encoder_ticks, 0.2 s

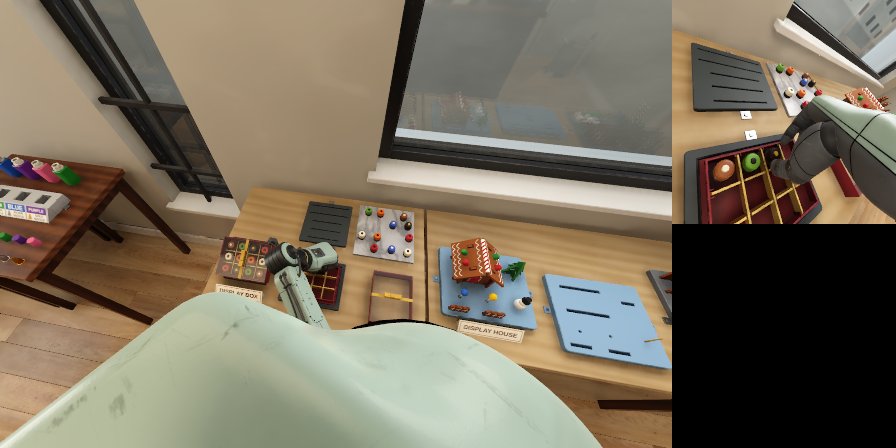R joints -71 1 102 -36 -95 76, 329 362 64, 0 1 -100, 98 -18 -1, 17, tips 19 31 149, 20 81 150, 8 53 88, -14 48 80. Torso joints 747. Base. Head 44 56. Camera 81 49 915, 40 39 -83, 69 -72 0
1240,2058,3207,1634,967,2912,17,19,31,149,20,81,150,8,53,88,-14,48,80,747,0,0,2048,2548,2686

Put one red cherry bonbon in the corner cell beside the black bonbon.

1256,2059,3215,1636,968,2894,17,19,31,149,20,80,150,8,53,89,-14,48,79,747,0,0,2048,2546,2686
